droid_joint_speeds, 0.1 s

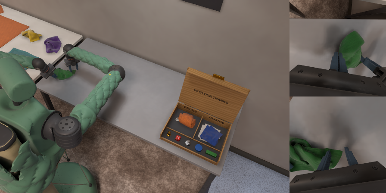R joints 82 2 -96 81 -97 82 -160, 737 265 813, 0 0 -100, 86 -51 0, 43. L joints 97 75 -119 134 -124 55 -40, 596 342 825, 38 -14 -91, 87 -28 41, 2. Torso joints 624. Base. Camera -353 -814 2258, 58 23 -78, 42 -91 4

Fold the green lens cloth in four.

[-0.01, 0.00, 0.01, -0.01, 0.02, 0.00, -0.02, 0.60, 0.00, 0.00, 0.00, 0.00, 0.00, 0.00, 0.00, 1.00, -0.001, 0.000, 0.000, 0.00]
